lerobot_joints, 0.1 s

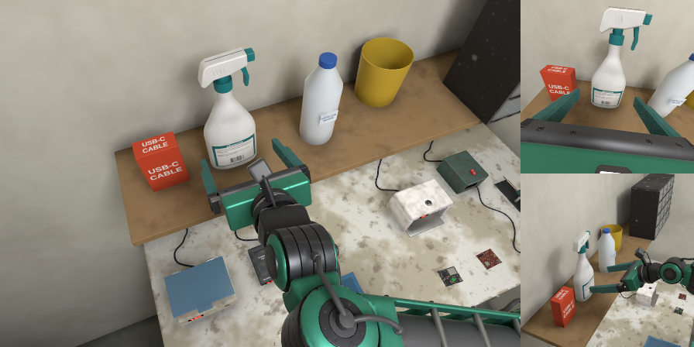R joints -107 -5 -39 82 75 25 -13, 744 203 1411, 91 -2 -42, -3 -100 0, 128. Camera 380 297 1917, 52 -18 -83, -37 -93 -2
{"j1.pos": -106.8, "j2.pos": -4.9, "j3.pos": -38.9, "j4.pos": 81.9, "j5.pos": 74.7, "j6.pos": 24.9, "j7.pos": -13.3, "grip.pos": 100}

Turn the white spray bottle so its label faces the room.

{"j1.pos": -107.5, "j2.pos": -4.9, "j3.pos": -35.5, "j4.pos": 80.1, "j5.pos": 80.0, "j6.pos": 24.6, "j7.pos": -15.5, "grip.pos": 100}
